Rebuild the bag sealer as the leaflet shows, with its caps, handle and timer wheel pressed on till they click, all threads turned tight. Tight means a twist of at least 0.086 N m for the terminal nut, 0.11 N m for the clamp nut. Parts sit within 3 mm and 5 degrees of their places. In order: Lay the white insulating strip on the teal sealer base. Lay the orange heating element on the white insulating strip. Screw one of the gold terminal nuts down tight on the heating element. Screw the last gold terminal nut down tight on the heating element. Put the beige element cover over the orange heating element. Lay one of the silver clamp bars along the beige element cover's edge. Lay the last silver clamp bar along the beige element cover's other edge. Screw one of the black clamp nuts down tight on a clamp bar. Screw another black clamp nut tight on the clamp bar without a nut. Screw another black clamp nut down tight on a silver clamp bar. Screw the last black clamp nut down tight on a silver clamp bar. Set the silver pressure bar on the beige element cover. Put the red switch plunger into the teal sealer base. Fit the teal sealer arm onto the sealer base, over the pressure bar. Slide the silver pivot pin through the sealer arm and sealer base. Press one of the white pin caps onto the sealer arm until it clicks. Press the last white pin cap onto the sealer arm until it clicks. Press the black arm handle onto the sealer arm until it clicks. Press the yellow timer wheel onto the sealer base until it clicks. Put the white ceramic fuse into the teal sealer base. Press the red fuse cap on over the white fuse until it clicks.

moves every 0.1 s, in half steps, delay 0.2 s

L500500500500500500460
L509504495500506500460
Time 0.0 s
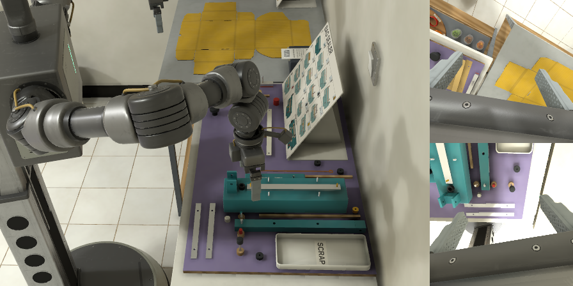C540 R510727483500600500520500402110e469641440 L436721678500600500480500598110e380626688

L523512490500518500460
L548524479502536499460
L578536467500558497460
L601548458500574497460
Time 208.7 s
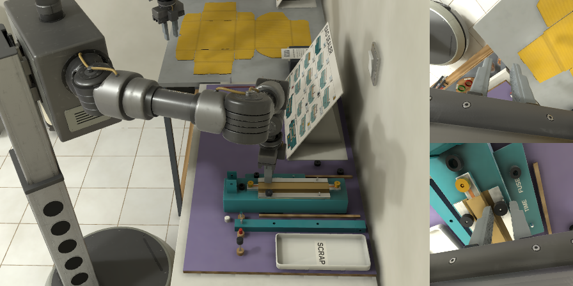C540 R525768527500600500510500599026e508672476 L444746698500600500581500558028e394641707

R500498500500374500500
R500500500500374500500
R497500500500374500500e500488500
R500500500500374500500e500498500
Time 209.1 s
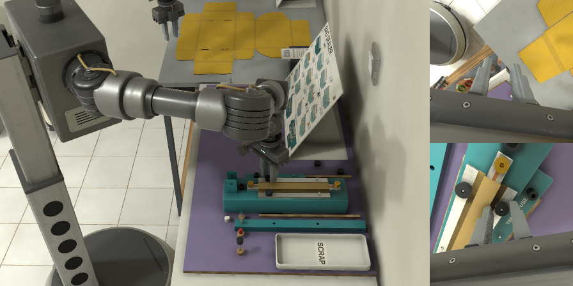C540 R525768527500600500429500570026e509670476 L444746698500600500581500558028e394641707

R500498500500376500500
R500500500501376502500
R500500500501374502500
R500500500500400500474
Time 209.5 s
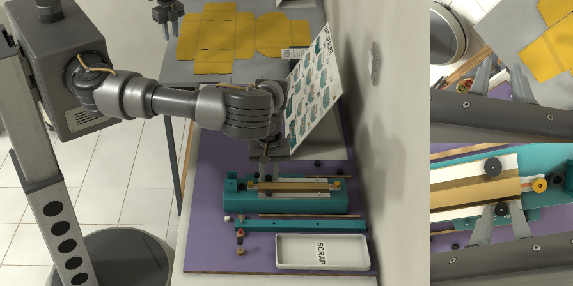C540 R525768527500600500401500488026e509669477 L444746698500600500581500558028e394641707

R500500500500448500500
hold
R500500500
hold
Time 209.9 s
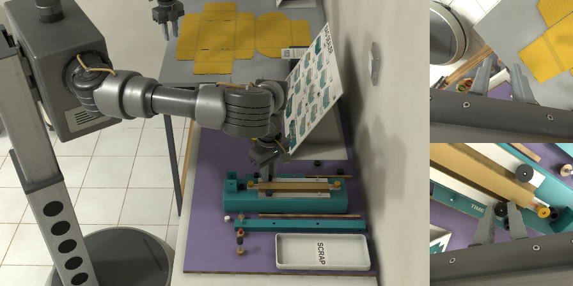C540 R525768527500600500423500436019e509669477 L444746698500600500581500558028e394641707

hold
R500500500500550500500
R500500500500600500500e499504496
R500500500500624500500
R500500500500626500500
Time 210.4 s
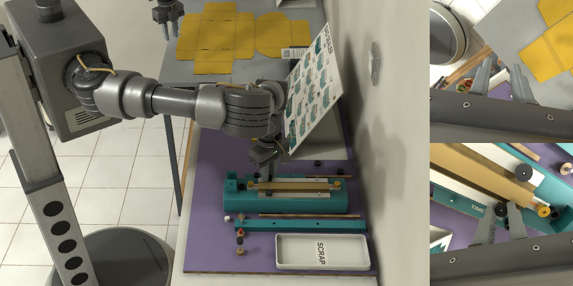C540 R525768527500600500416500446019e509669477 L444746698500600500581500558028e394641707

R500500500500626500500
R500500500500628500500e499506496
R500500500499626498500
R500500500500626500500
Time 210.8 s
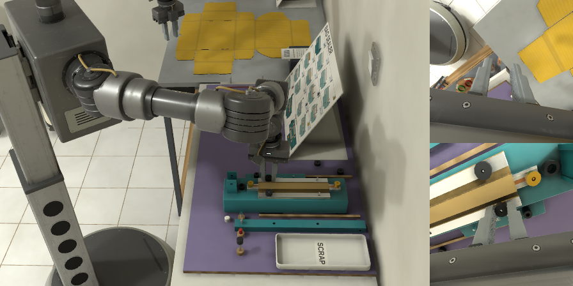C540 R524768527500600500405500531019e508671476 L444746698500600500581500558028e394641707

R500500500500626500500
R500500500500626500500e499506498
R500500500500626500500
R500500500500624500500
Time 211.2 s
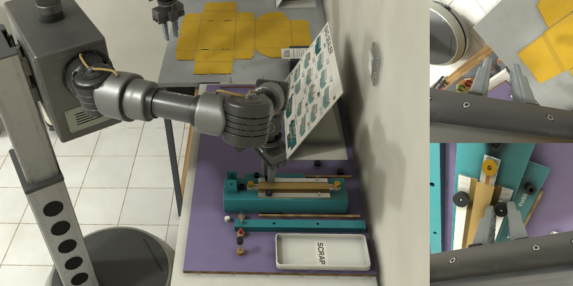C540 R524768527500600500466500594019e508673475 L444746698500600500581500558028e394641707

R500500500500626500500
R500500500500626500500e499504498
R500500500500626500500
R500500500500626500500
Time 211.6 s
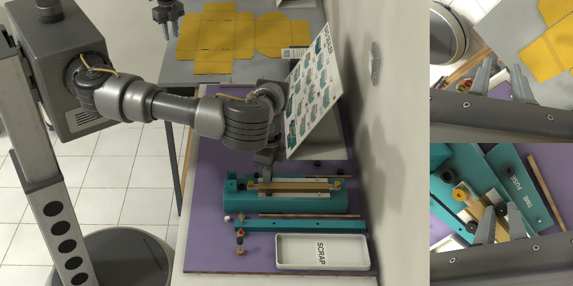C540 R524768527500600500551500586019e508675474 L444746698500600500581500558028e393641707

R500500500500626500500
R500500500500626500500
R500500500500628500500e501496502
R500498500500628500500e503488503
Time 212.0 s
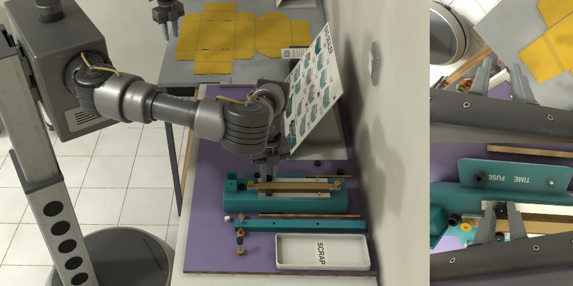C540 R524768527500600500599500514019e508677474 L444747698500600500581500558028e394641707

R500498500500626500500
R500498500500628500500e502504499
R499500498500630500500
R499500498500620500500
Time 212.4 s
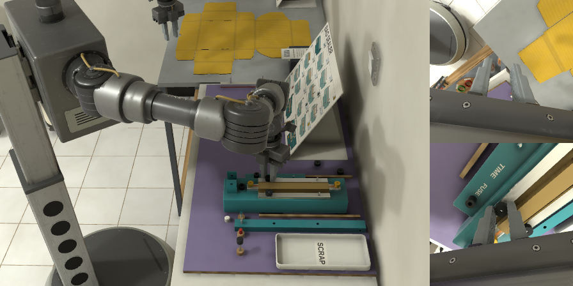C540 R525768527500600500574500432020e508676474 L444747698500600500581500558028e394641707

R500500500500578500500
R501500502500532500500
R500500500
hold
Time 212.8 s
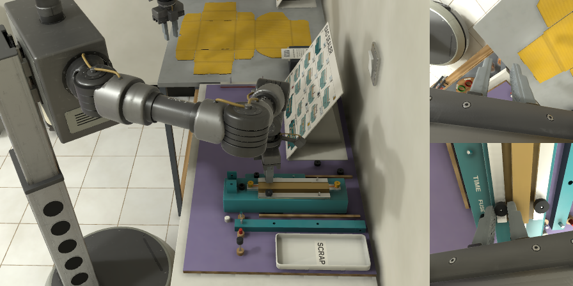C540 R524768527500600500506500400020e507678474 L444746698500600500581500558028e393641707

hold
R500500500500502500510
R500500500500502500507
hold
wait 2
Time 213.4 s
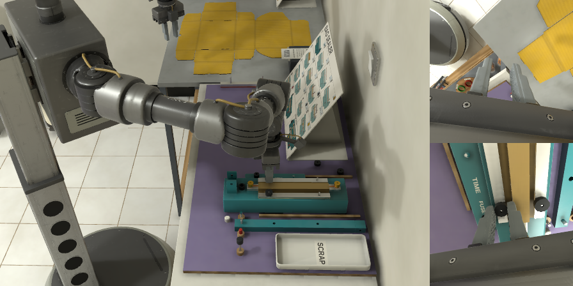C540 R525768527500600500503500400020e507678474 L444746698500600500581500558028e393641707

hold
R500490500e500490500
R500474500e502474499
R508462503500480503507e504456507
R524460506500444506500e507454520
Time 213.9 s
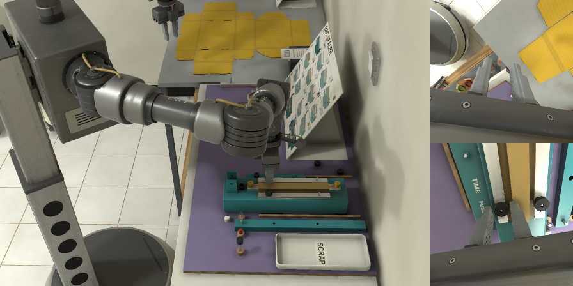C540 R525768527500600500502500400026e507678474 L444746698500600500581500558028e393641707

R539468511497414508500e515450545
R545484512495400510500e520458562
R550496512494392508500e520466570
R550502509492390507500
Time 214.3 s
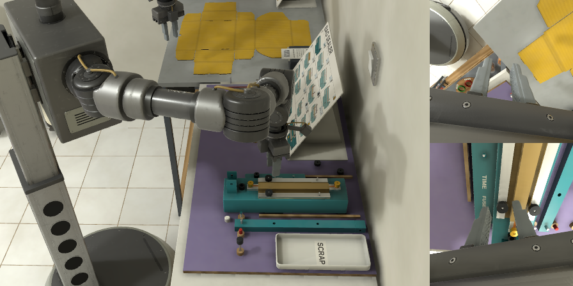C540 R529761528497600499535500406033e509669478 L444746698500600500581500558028e393641707

R550500509491392505500
R550500509490390504500
R550502509489390502500
R552506511489390499500
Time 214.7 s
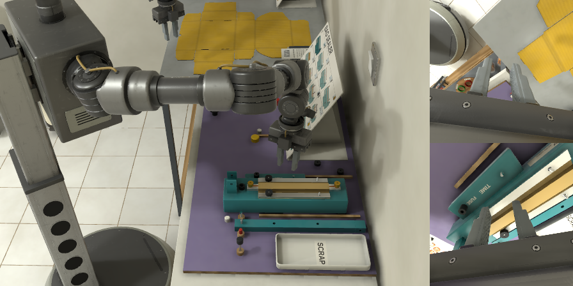C540 R539760530495599490591500457033e513664492 L444746698500600500581500558028e394641707

R553508512489392496500
R556510513490390495500e503508516
R554512514491390492500e503526495
R551516514492392491500e501536473
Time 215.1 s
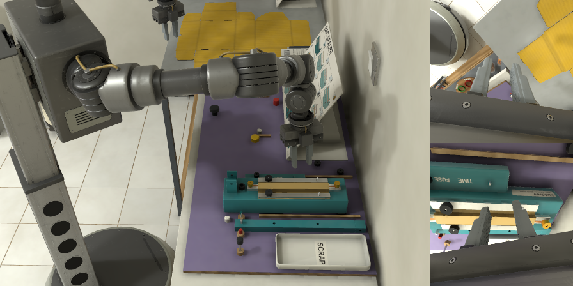C540 R550761532506598482594500533033e514662502 L444746698500600500581500558028e394641707

R550520515494392490500e499542462
R548520516496392490500e495530454
R548520516498390489500
R547522520501390489500e492522454
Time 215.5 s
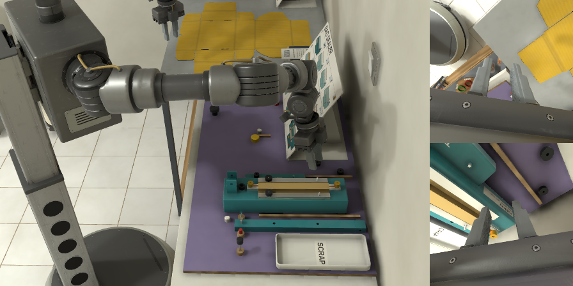C540 R561764536523597488544500590033e515668500 L444746698500600500581500558028e394641707

R545524522504390489500
R542524522506392489500
R541524520509390489500
R538522520511392491500e502538509
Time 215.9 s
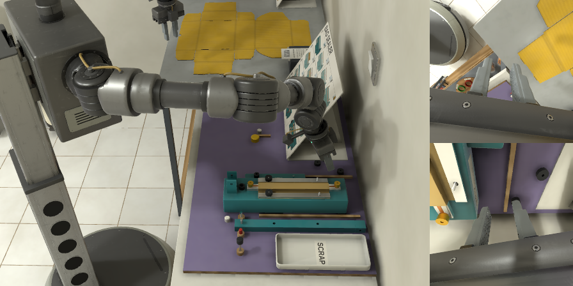C540 R571769540531595510469500595033e514673492 L444746698500600500581500558028e394641707

R530520516509406492500e505542527
R522514513509430495500e504540536
R512508508506458498500
R505502503502482499500
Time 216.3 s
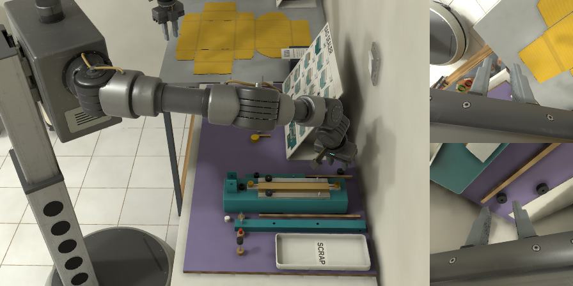C540 R578774543519592535413500549033e514680494 L444746698500600500581500558028e394641707

R500500500
hold
hold
R501514507
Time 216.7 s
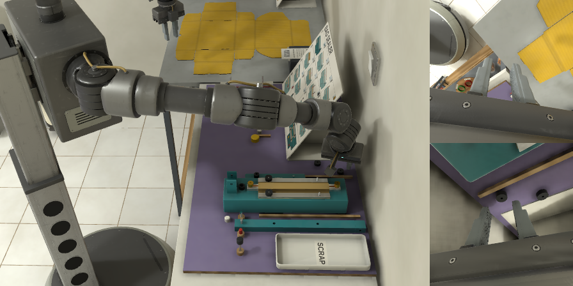C540 R580775545513591540405500531033e515683499 L444746698500600500581500558028e394641707

R505530515
R504542520
R504542520
R503534516
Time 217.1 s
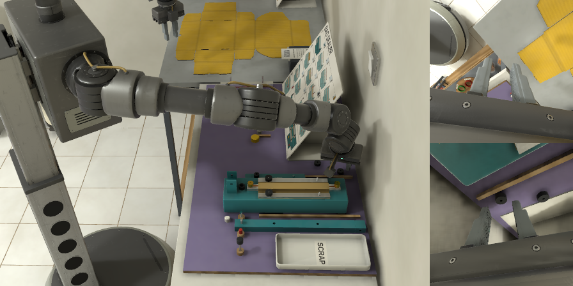C540 R580777546513591540405500531033e515685501 L444746698500600500581500558028e394641707

R504522510
hold
hold
R500500500
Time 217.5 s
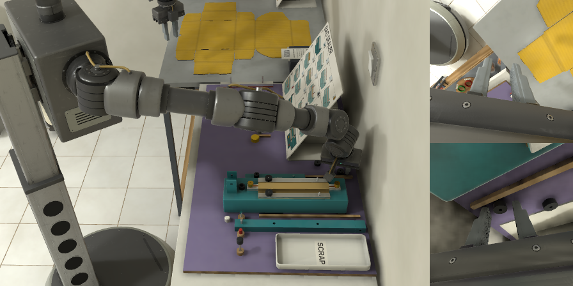C540 R581785549513591540405500531033e514692507 L444746698500600500581500558028e394641707

hold
R500500500501500502467
hold
hold
hold
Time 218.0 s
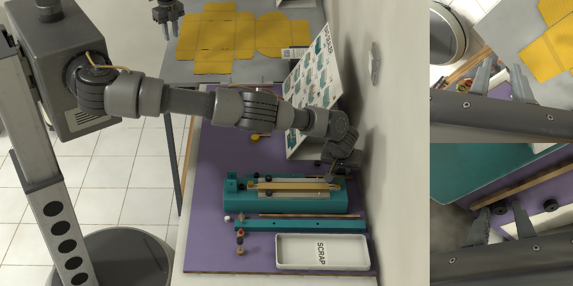C540 R581785549513591540405500531029e514692508 L444746698500600500581500558028e394641707

hold
hold
R500482500
R498464494500498500500
R485440471500492500500
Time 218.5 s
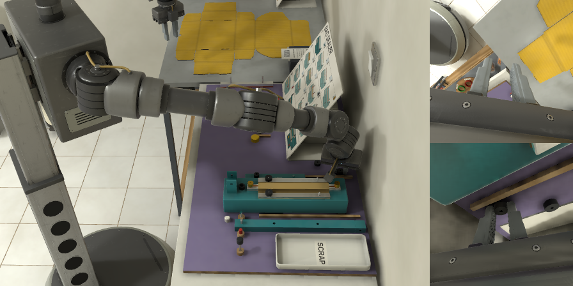C540 R581785549513591540405499531019e514693508 L444746698500600500581500558028e394641707

R469428442500482500500
R455420417500476500500e485432394
R449422404500472500500e478438392
R445422400501468502500e470446399
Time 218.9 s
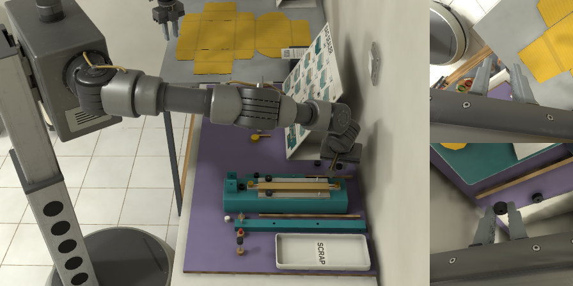C540 R577773542510591541403500524019e515682498 L444747698500600500581500558028e394641707

R444430398500468503500e467452413
R445462400500468503500e468482427
R447500405500470503500
R460522426501478502500
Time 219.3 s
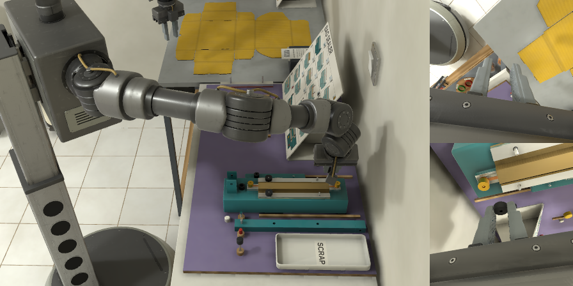C540 R566758522502591542400501503019e508671476 L444746698500600500581500558028e394641707

R475524453500486500500
R487514479
hold
hold
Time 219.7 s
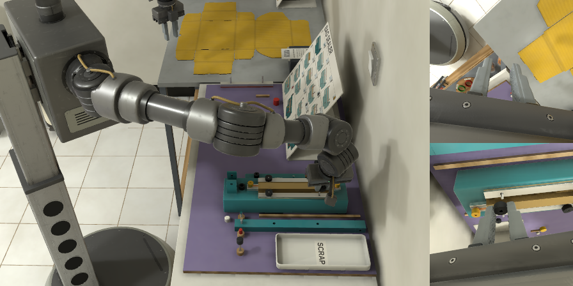C540 R559761508496590542401500489019e504672467 L444746698500600500581500558028e394641707

R500500500
hold
hold
R498506510
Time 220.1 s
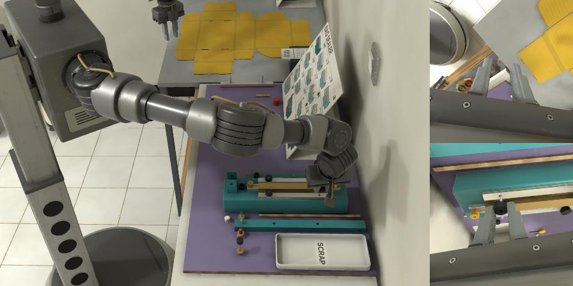C540 R559761508495591542401500489019e504672466 L444746698500600500581500558028e394641707

R497510521
R497514521
R498512513
R500512506
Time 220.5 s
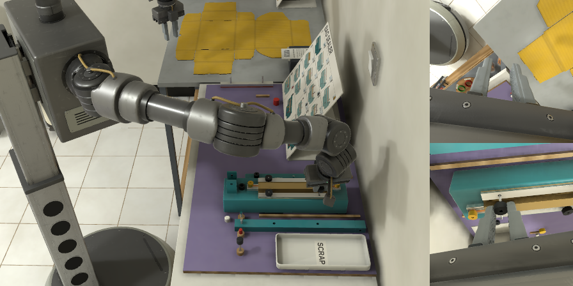C540 R559763511495591542401500489019e504673467 L444746698500600500581500558028e394641707

R501512502
R500512500
R500512500
R500514500
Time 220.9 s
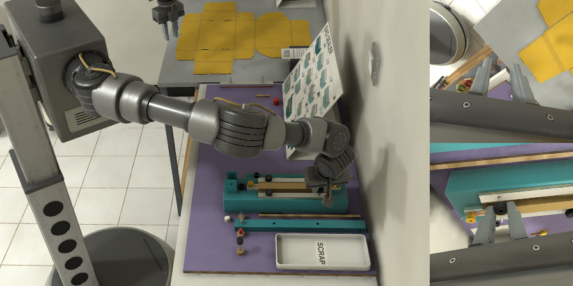C540 R559766512495591542401500489019e505674468 L444746698500600500581500558028e394641707

R500514500
R500510500
hold
hold
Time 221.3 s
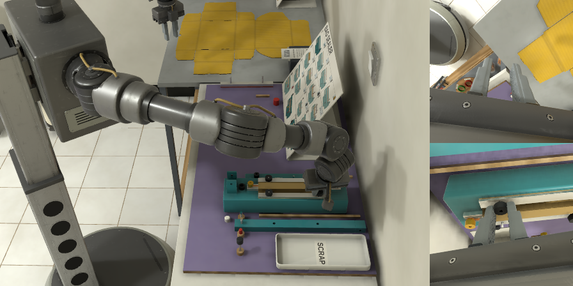C540 R559768512495591542401500489019e505676469 L444746698500600500581500558028e394641707

hold
R499504498500500500510
R499504498500500500507
hold
hold
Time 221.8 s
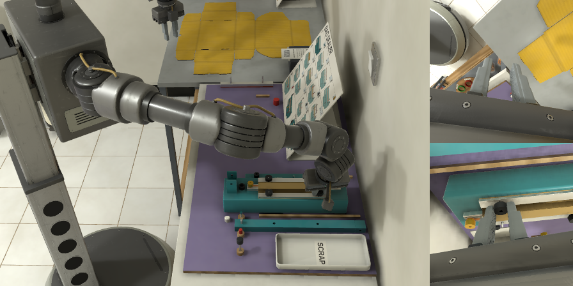C540 R559768512495591542401500489021e505676469 L444746698500600500581500558028e394641707

R500494500496500501500
R500488500489500499500
R500484500473500497500
R500488497451500495500
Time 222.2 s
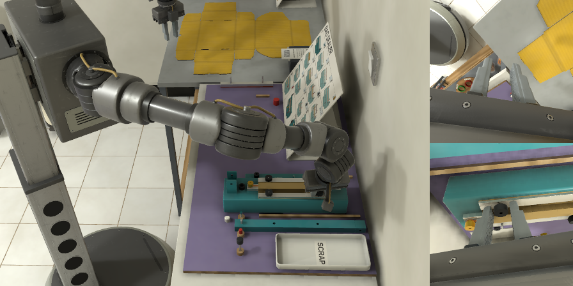C540 R558769511495591541401500489026e505676469 L444746698500600500581500558028e394641707

R502490496444500493500e527476561
R500492497452500494500e522492555
R497496497468500496500e514500538
hold
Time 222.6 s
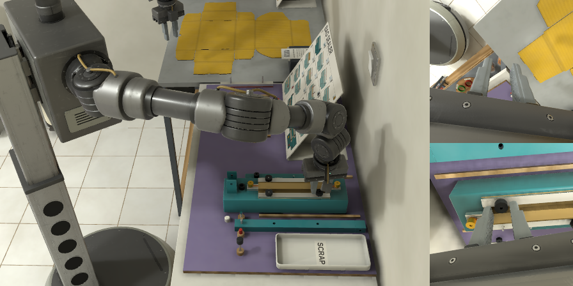C540 R559766511498599515401500489026e509670477 L444746698500600500581500558028e394641707

hold
R500500497498500501500
hold
hold
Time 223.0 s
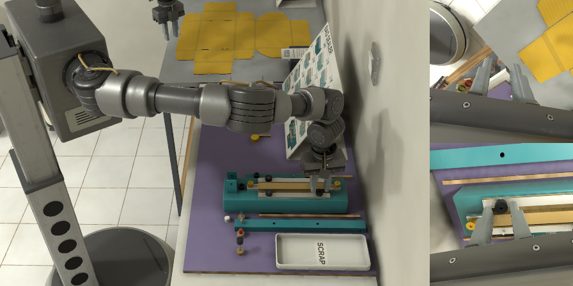C540 R559765511500600501401500489026e510670481 L444746698500600500581500558028e394641707

hold
hold
R500500500500472500500
R498500501500444500500
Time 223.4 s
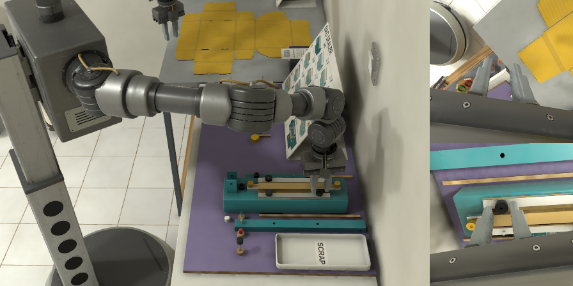C540 R559766511500600500401500489026e511670482 L444747698500600500581500558028e394641707

R498500501502428499500
R500502500502434499500
R502510499500458500500
R500518500
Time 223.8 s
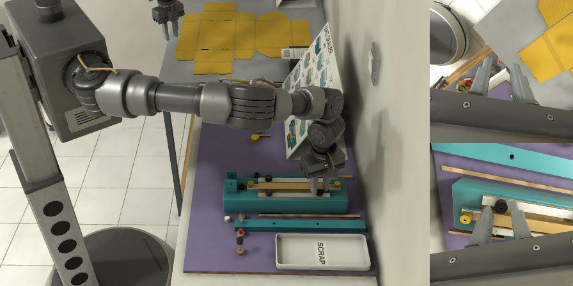C540 R559766511500600500409500458026e511669483 L444746698500600500581500558028e394641707

R500516500
R500506500500500500474
hold
hold
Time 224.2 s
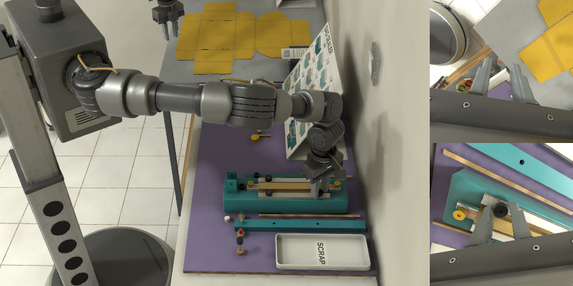C540 R559768511500600500418500442026e511670484 L444746698500600500581500558028e394641707

hold
hold
hold
R500500500500550500500
R500500500500600500500
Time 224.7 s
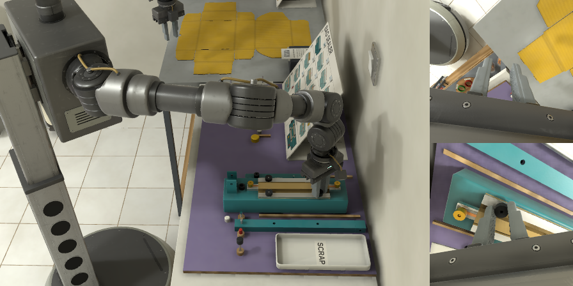C540 R559768511500600500419500442020e511670484 L444746698500600500581500558028e394641707

R500500500500624500500
R500500500500626500500
R500500500500626500500
R500500500500626500500
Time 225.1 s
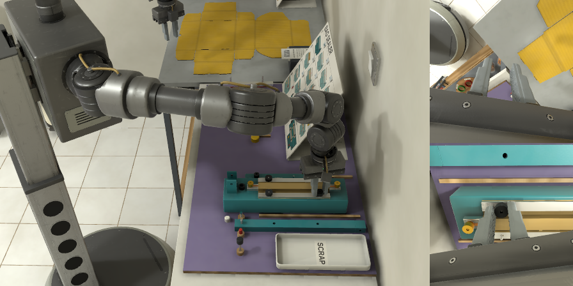C540 R559768511500600500400500494020e511673482 L444746698500600500581500558028e394641707

R500500500500626500500
R500500500500626500500
R500500500500626500500e499506498
R500500500500624500500
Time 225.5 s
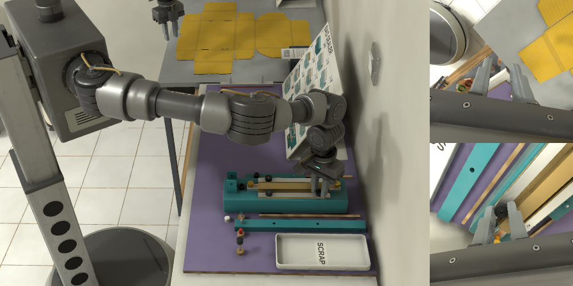C540 R559768511500600500433500574020e510677481 L444746698500600500581500558028e394641707

R500500500500624500500e500500500
R500500500500626500500e501494502
R500500500500628500500
R500500500500628500500e500500500
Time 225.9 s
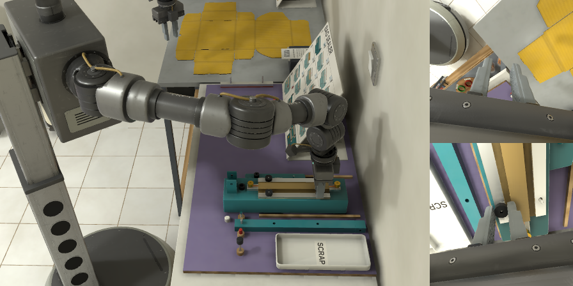C540 R559769511500600500516500599020e510679481 L444746698500600500581500558028e394641707

R500500500500626500500e504494502
R499500498500626500500
R499500498500626500500e502498499
R499498498500626500500
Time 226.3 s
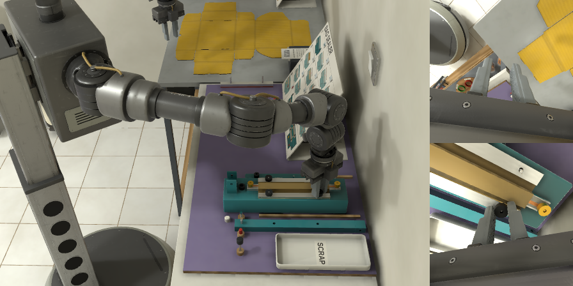C540 R559769511500600500587500549020e510678481 L444746698500600500581500558028e394641707

R499498498500626500500e503496500
R499498498500626500500
R499498498500626500500e500500500
R499498498500628500500
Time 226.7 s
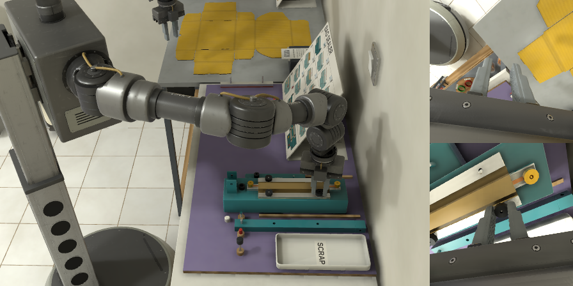C540 R559769511500600500593500462020e510678481 L444746698500600500581500558028e394641707

R500500500500628500500e503494503
R500500500500626500500
R500500500500626500500
R500500500500618500500
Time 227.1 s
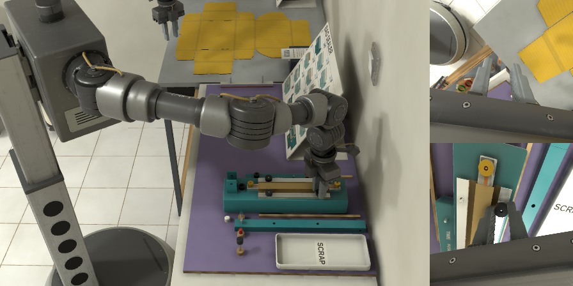C540 R559769511500600500528500404020e510678481 L444746698500600500581500558028e394641707

R500500500500578500500e500502500
R500500500500530500500
hold
hold
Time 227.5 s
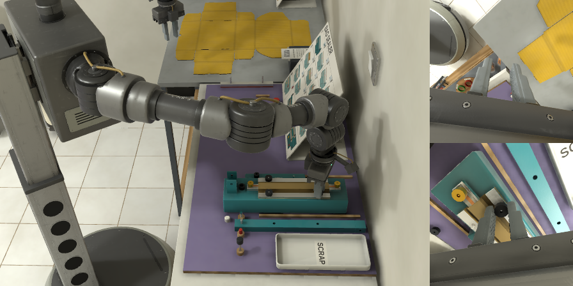C540 R559769511500600500454500411020e510680480 L444746698500600500581500558028e394641707

hold
R499500498500500500510
R499500498500500500506
hold
R500500500
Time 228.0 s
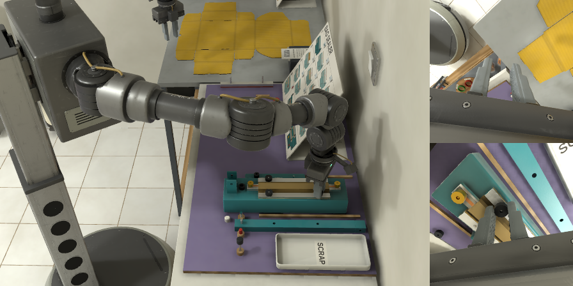C540 R559769511500600500452500412020e510679480 L444746698500600500581500558028e394641707

R500500500500474500500
R500500500500426500500
R500500500500390500500
R501500502500378500500
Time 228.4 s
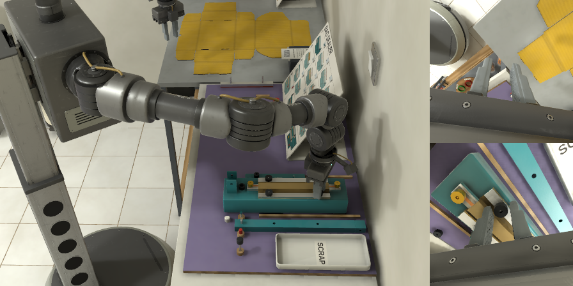C540 R559769511500600500457500410026e510679480 L444746698500600500581500558028e394641707

R500500500500376500500
R500500500500376500500e505478506
R499500498500374500500
R497500500499376498500
